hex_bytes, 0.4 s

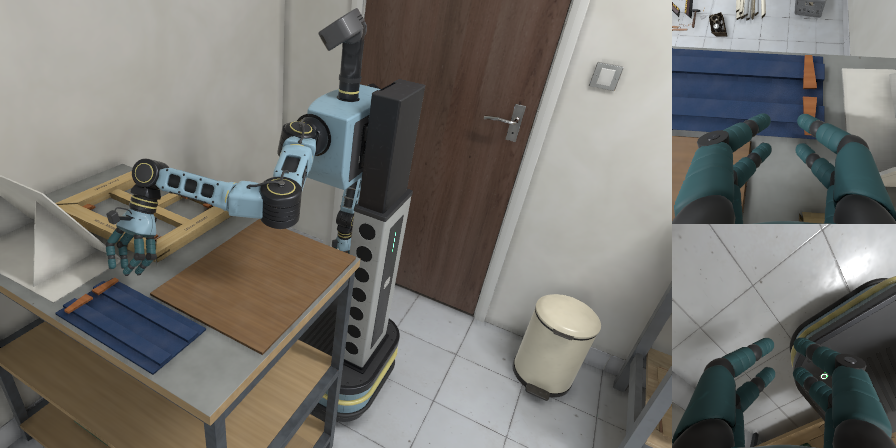R 126 1261 1701, 0 100 0, 44 0 -90, 20, tips 19 -18 131, 19 18 131, -19 18 131, -19 -18 131. L -429 714 894, -22 85 -47, -89 1 45, 27, tips 19 22 131, 19 -22 131, -19 -22 132, -19 21 131. Base. Camera 1634, 4 53 85, 100 -8 0

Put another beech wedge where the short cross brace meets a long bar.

800800800800800800D29800800800800800800800800800800800800AD4990A5C7FE8067F2C1D800800800800800800800800800800800800800800800
